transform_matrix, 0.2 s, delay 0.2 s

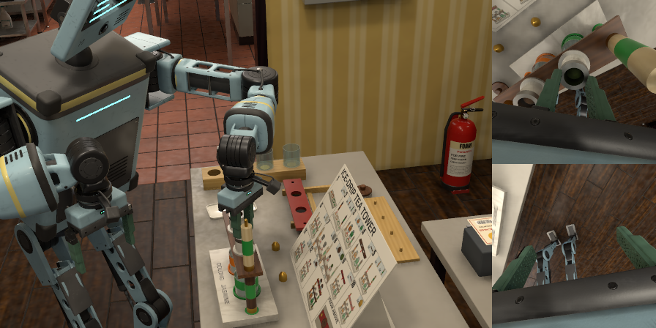R 420 -270 316, 0 0 -100, -10 -100 0, 110. L 507 59 213, 0 1 -100, 1 -100 -1, 33. Base. Camera 1287 -881 1055, -55 68 -48, 80 60 -6
right matrix: 0.995 -0.097 -0.001 0.420 -0.097 -0.995 0.000 -0.270 -0.001 0.000 -1.000 0.316; gripper: 0.110
left matrix: 1.000 0.006 -0.001 0.507 0.006 -1.000 0.006 0.059 -0.001 -0.006 -1.000 0.213; gripper: 0.033
base: 0.000 0.000 0.000

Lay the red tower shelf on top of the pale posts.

right matrix: 0.995 -0.097 0.000 0.419 -0.097 -0.995 0.000 -0.270 0.000 0.000 -1.000 0.317
left matrix: 0.996 0.089 -0.004 0.494 0.089 -0.996 -0.005 0.106 -0.005 0.004 -1.000 0.254; gripper: 0.073
